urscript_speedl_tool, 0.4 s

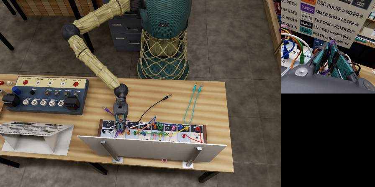R -199 1197 409, 1 11 -99, -100 1 -1, 12. Base. Camera 2160, -6 88 46, 100 7 0

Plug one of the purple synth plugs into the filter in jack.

speedl(in_tool([-0.016, 0.001, 0.004, 0.00, 0.00, 0.00]), a=5)
rq_move(255)
set_base([0.000, 0.000, 0.000])
